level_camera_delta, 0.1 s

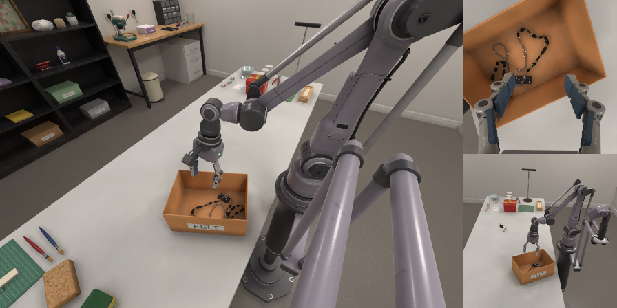R -86 470 369, -16 98 -12, -85 -8 52, 72. Camera 640, 0 70 71, 100 0 0

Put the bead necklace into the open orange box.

R523473520500510500529
